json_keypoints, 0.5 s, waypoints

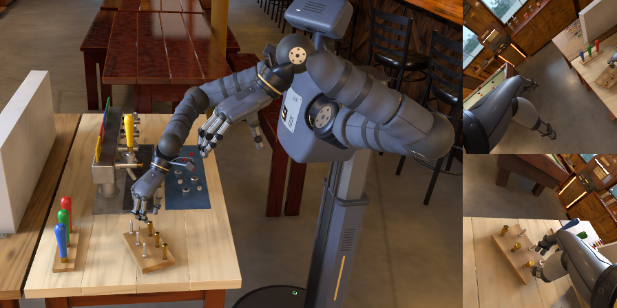R 550 55 104, 0 -1 -100, 76 65 -1, 31, tips 15 24 124, 24 70 125, 6 70 125, -10 40 66, -22 39 60. L 403 440 528, 0 0 -100, -100 0 0, 96, tips 15 12 123, 21 -106 124, 4 -106 125, -13 -107 122, -28 -104 102. Base. Camera 609 1285 969, -21 -86 -47, -98 20 6
{"right": {"points": [550.6, 55.8, 224.3, 531.1, 38.2, 104.4, 569.9, 71.4, 104.1], "thumb": [14.9, 23.8, 124.4], "index": [23.7, 70.1, 125.3], "middle": [6.0, 69.6, 125.4], "ring": [-9.9, 40.2, 66.4], "little": [-21.6, 39.2, 59.7]}, "left": {"points": [402.5, 440.2, 648.4, 344.6, 440.2, 528.3, 460.6, 440.2, 528.4], "thumb": [15.0, 12.0, 123.1], "index": [21.1, -105.6, 124.2], "middle": [4.0, -106.2, 125.3], "ring": [-12.6, -106.9, 121.5], "little": [-28.1, -104.4, 102.2]}, "base": [0.0, 0.0, 0.000]}

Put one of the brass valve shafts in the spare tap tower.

{"right": {"points": [550.4, 50.7, 197.7, 533.4, 35.7, 77.8, 567.9, 64.5, 77.7], "thumb": [15.0, 26.2, 124.4], "index": [23.7, 69.0, 125.3], "middle": [6.0, 68.5, 125.4], "ring": [-10.0, 41.0, 66.0], "little": [-20.5, 38.5, 60.3]}, "left": {"points": [401.6, 441.0, 648.5, 343.7, 441.0, 528.5, 459.7, 441.0, 528.5]}}
